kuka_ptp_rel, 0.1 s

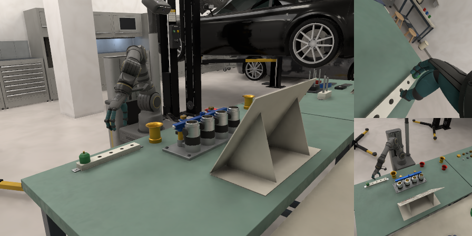R joints 79 15 37 90 -36 50 47, 363 -396 126, -1 1 -100, 24 -97 -1, 49, tips 13 9 104, 18 70 105, 3 70 105. Torso joints 431. Base. Camera 1188 -921 419, -68 68 -28, 71 70 -4

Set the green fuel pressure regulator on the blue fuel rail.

PTP_REL {A1 -0.34, A2 3.91, A3 -1.27, A4 -4.44, A5 -0.97, A6 0.33, A7 -1.46}
GRIP(49.0)
